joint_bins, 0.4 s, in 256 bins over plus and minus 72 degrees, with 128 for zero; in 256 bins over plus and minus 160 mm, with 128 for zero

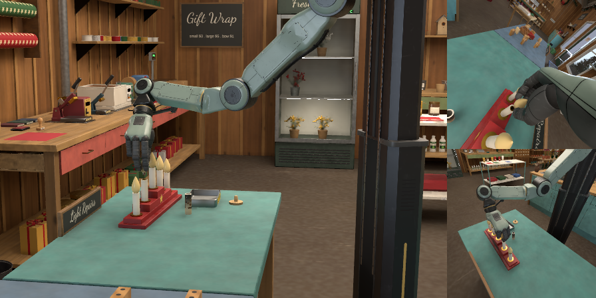R joints 36 39 57 36 -106 -101, 612 -247 178, 0 0 -100, 31 95 -1, 19, tips 20 36 149, 31 74 150, 8 74 150, -14 52 67. Torso joints 823. Camera 703 1741 567, -17 -97 -17, -98 17 0

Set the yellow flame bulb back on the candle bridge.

128 129 125 127 129 126 9 128 128 128 128 128 128 128 128 128 128 128 128 128
